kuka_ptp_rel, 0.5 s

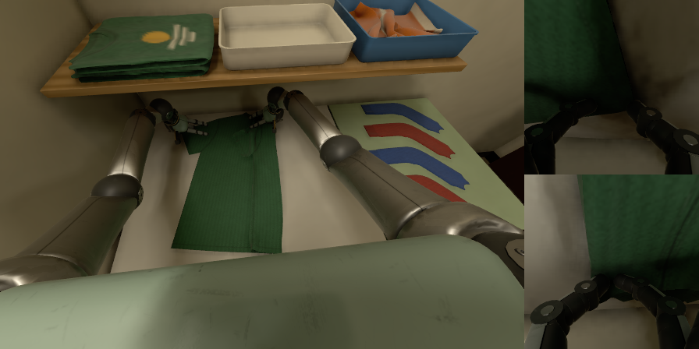R joints 56 2 -29 34 -31 -57 -39, 807 -128 771, 43 0 -90, 0 100 0, 3, tips 0 -11 145, 23 103 129, 0 10 146, -23 103 129. L joints 48 15 -13 46 -37 -60 -51, 790 291 768, 44 0 -90, 1 100 1, 29, tips 0 24 145, 23 -101 130, 0 -23 146, -23 -103 129. Torso joints 702. Base. Head -6 59. Camera 122 -7 1413, 51 -6 -86, -11 -99 0

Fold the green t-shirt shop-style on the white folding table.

R: GRIP(5.9)
R: SET_index({index_x 0.0, index_y -3.3, index_z 5.9})
L: PTP_REL {A1 -0.01, A2 -0.35, A3 -0.41, A4 0.02, A5 0.39, A6 -0.04, A7 0.17}
L: GRIP(14.3)
L: SET_thumb({thumb_x 0.0, thumb_y -3.9, thumb_z 0.0})
L: SET_middle({middle_x 0.0, middle_y 5.1, middle_z 0.3})
